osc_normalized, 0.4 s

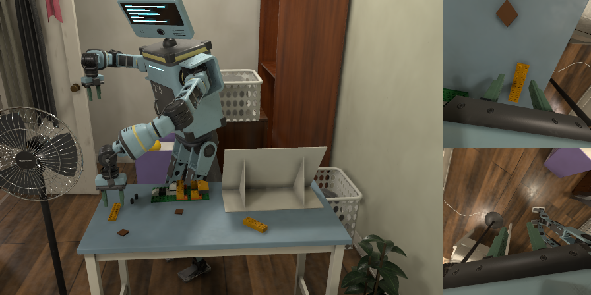R 350 -330 313, 0 0 -100, -97 -25 0, 41. L 525 413 65, -1 0 -100, 87 -49 -1, 52. Base. Camera 889 1720 828, -52 -77 -38, -83 56 0

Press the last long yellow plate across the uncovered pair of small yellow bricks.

[0.000, 0.000, 0.000, 0.000, 0.000, 0.000, 0.26, 0.073, 0.006, -0.139, 0.000, 0.000, 0.000, 0.05, 0.000, 0.000, 0.000]
